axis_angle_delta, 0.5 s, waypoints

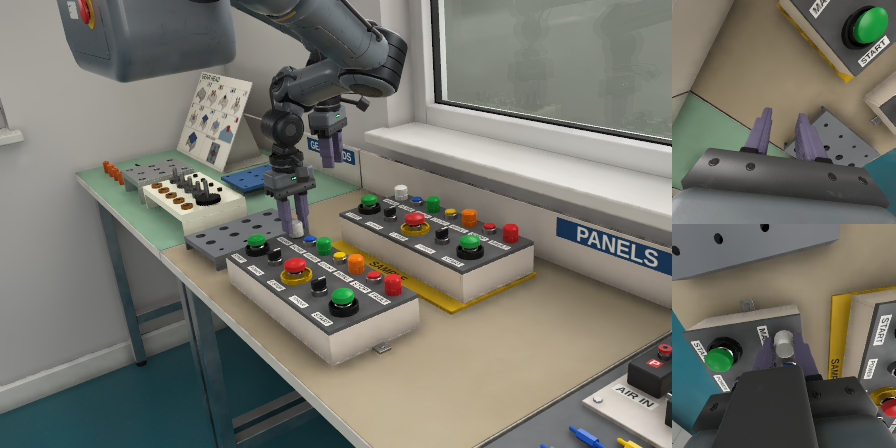R 271 135 92, 0 0 -100, 100 2 0, 28. L 467 282 155, 0 0 -100, -87 -50 0, 34. Base. Camera -312 -1019 601, 47 80 -37, 84 -54 -10

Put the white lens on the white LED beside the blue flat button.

right position: 0.0 -0.1 -0.2; rotation: 0.00 0.00 -1.00 63.2; gripper: 2.3
left position: 0.0 0.0 -0.1
base: 0.0 0.0 0.0
